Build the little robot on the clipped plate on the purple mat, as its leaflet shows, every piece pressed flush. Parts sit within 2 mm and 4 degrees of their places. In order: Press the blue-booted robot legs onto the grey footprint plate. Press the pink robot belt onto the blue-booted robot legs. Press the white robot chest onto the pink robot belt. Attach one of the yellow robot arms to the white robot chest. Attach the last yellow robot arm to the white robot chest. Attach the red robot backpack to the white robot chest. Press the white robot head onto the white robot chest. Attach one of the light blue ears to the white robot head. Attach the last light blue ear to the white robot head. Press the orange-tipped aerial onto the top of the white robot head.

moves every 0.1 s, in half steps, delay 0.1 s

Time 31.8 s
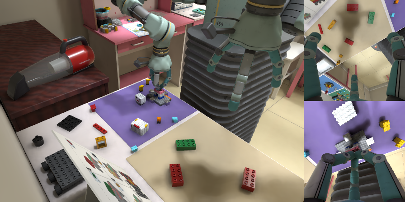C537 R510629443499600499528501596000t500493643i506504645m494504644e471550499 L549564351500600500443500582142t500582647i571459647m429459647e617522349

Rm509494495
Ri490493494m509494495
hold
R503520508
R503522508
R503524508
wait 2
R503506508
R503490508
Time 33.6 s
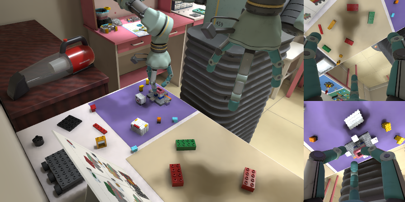C537 R507622435500600500538500592043t500469647i525514647m475514646e473546494 L548564351500600500443500582142t500582647i571459647m429459647e617522349

R466500393498578500500
R467504395498580500500
R467508395498578502500
R465514396500574502500
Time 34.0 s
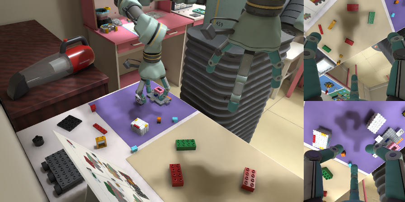C537 R501622415501600500575499566055t500464647i531518647m469518646e479549481 L548564351500600500443500582142t500582647i571459647m429459647e617522349

R468520403498554502500
R474524419498534500500
R483524446
R490520471
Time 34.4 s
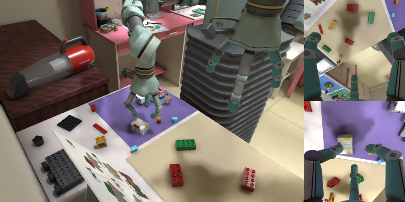C537 R496625397500600501594499535055t500464647i531518647m469518646e488554467 L548564351500600500443500582142t500582647i571459647m429459647e617522349

R495512491
hold
R500500502
hold
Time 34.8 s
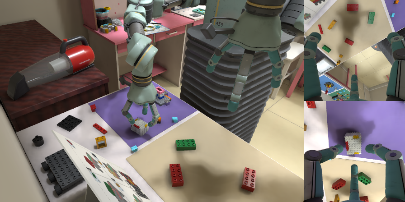C537 R495628393500600500594500533055t500464647i531518647m469518646e491557463 L548564351500600500443500582142t500582647i571459647m429459647e617522349

hold
R501506504
R501516504500502502500
R501526504
R500528502
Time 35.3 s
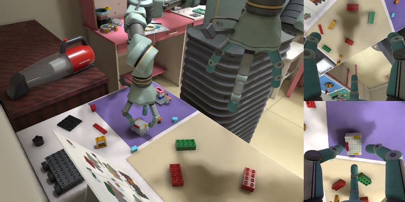C537 R495630393500600500594500533055t500464647i531518647m469518646e491557463 L548564351500600500443500582142t500582647i571459647m429459647e617522349

R500526502
R500522502
R501514504
R501508504
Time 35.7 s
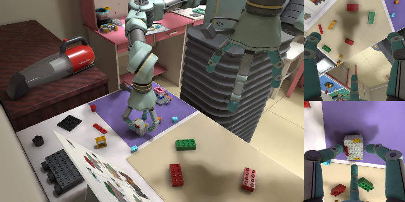C537 R495635393499600500595500533055t500464647i531518647m469518646e492561462 L548564351500600500443500582142t500582647i571459647m429459647e617522349

hold
hold
hold
Rt500508500i493496500m507496500
Rt500512500i490494500m510495500
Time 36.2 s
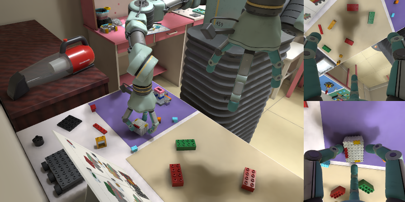C537 R494636393499600500595500533055t500464647i531518647m469518646e492562462 L548564351500600500443500582142t500582647i571459647m429459647e617522349

Rt500511500i490494500m510495500
Rt500503499i496497498m503498499
Rt500508495i487490493m509495495
Rt500515492i480485488m516491491
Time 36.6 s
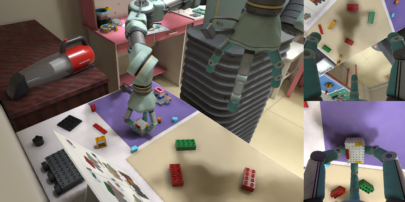C537 R494636393499600500595500533040t500472648i525517648m478513646e492561462 L548564351500600500443500582142t500582647i571459647m429459647e617522349

Rt500517492i480485489m516491491
Rm514493493
Ri483484490m509496496
Ri483483490
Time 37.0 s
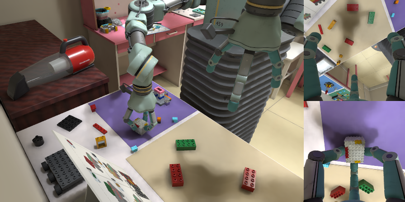C537 R495636393499600500595500533033t500473645i522516645m484509642e492562462 L548564351500600500443500582142t500582647i571459647m429459647e617522349

Ri483482490
hold
R503488508i484481490
R506472515
R515452538500502500500
R530434575502506502500i484481490m508497497
R544432609504510503500
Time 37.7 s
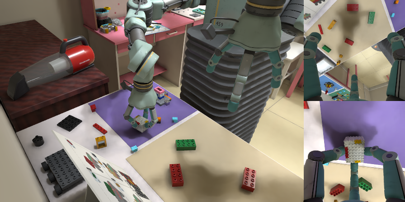C537 R496631396499600500595501532033t500472645i523515645m484509642e488557467 L548564351500600500443500582142t500582647i571459647m429459647e617522349

R551438633507514505500i485480489
R554454640507516505500
R557468644508518503500
R553482632506514503500m506497498
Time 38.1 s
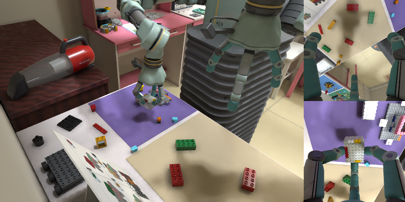C537 R503622416496600503597503526033t500472645i524514645m485510643e480550479 L548564351500600500443500582142t500582647i571459647m429459647e617522349

R547494615506510501500
R535506586
R523514556502502500500
R512514529i484480489m504497498
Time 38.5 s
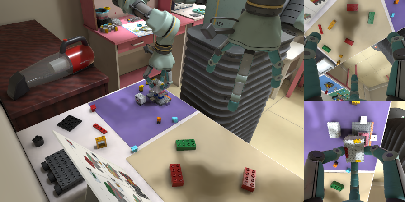C537 R511621438495600506598504519033t500472645i524514645m485510643e474550491 L548564351500600500443500582142t500582647i571459647m429459647e617522349

hold
hold
hold
R500502502500506498500
